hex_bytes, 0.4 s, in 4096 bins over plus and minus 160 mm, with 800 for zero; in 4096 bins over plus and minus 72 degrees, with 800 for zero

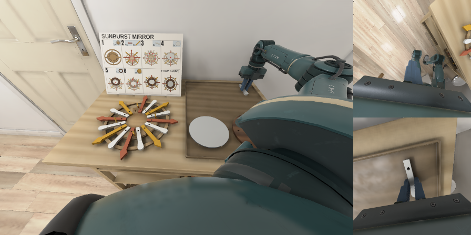R 390 369 593, -1 100 0, 100 1 -2, 13. L -377 215 8, 2 100 0, 81 -1 58, 0. Base. Head -37 46. Camera 1190, 0 72 70, 100 0 0

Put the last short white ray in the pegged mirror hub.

7D97A06E47FF7FE7CEFFF800800800800800800FEE800800800800800
